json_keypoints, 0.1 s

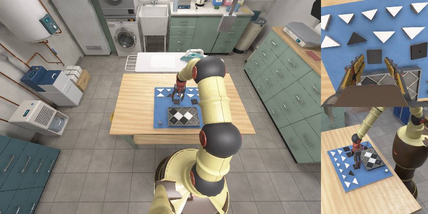R 648 32 944, 0 0 -100, -9 -100 0, 67. Base. Camera 48 192 1806, 51 0 -86, 0 -100 0
{"arm": {"points": [648.8, 32.8, 1064.4, 652.3, 75.9, 944.2, 644.7, -11.2, 944.6]}, "base": [0.0, 0.0, 0.000]}

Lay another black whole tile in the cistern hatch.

{"arm": {"points": [648.6, 32.6, 1049.8, 652.1, 75.8, 929.7, 644.5, -11.3, 930.0]}}
